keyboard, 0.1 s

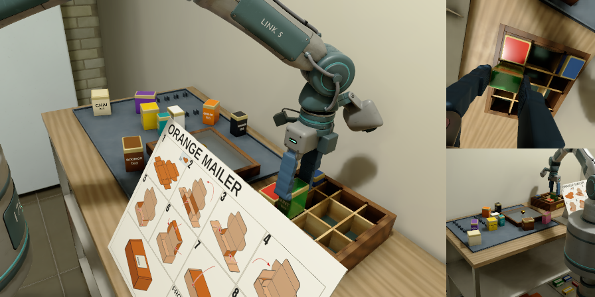R 185 442 607, -1 100 1, 77 0 64, 53. Base. Camera 565, 2 51 86, 100 -4 0

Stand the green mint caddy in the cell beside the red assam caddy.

> d1 f8 x10
